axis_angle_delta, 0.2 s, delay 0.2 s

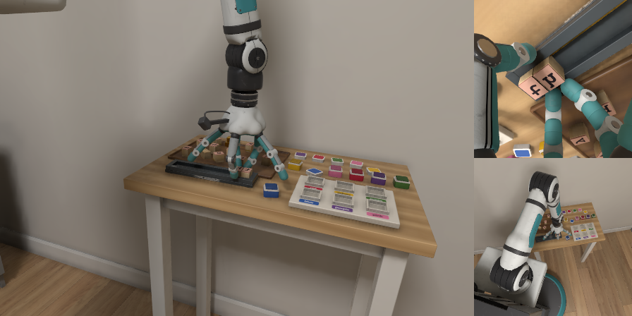R 526 -55 37, 1 1 -100, 91 42 2, 32, tips 0 -39 147, 112 -36 129, 10 13 147, -9 13 147, -112 -36 129. Base. Camera 18 -550 328, 66 66 -36, 72 -69 4

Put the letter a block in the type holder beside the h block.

position: 1.6 0.5 4.1; rotation: 0.00 0.00 1.00 16.5; thumb: 0.0 0.0 0.0; index: 0.0 0.0 0.1; middle: 0.0 0.0 0.0; ring: 0.0 0.0 0.0; little: 0.0 0.0 0.1
base: 0.0 0.0 0.0
